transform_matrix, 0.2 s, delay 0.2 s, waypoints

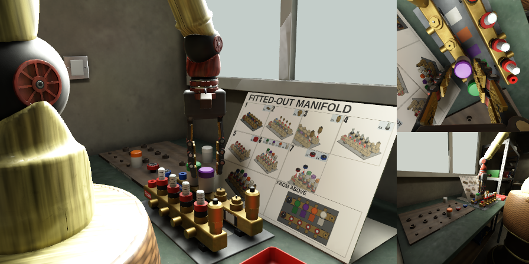R 374 230 966, 0 0 -100, -95 30 0, 47. Base. Camera 104 -442 1215, 34 91 -22, 93 -36 -3
matrix: -0.298 -0.954 0.001 0.374 -0.954 0.298 -0.004 0.230 0.004 -0.003 -1.000 0.966; gripper: 0.047
base: 0.000 0.000 0.000

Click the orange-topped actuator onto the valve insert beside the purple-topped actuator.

matrix: -0.298 -0.954 0.000 0.359 -0.954 0.298 -0.006 0.283 0.006 -0.002 -1.000 1.012; gripper: 0.050
base: 0.000 0.001 0.000
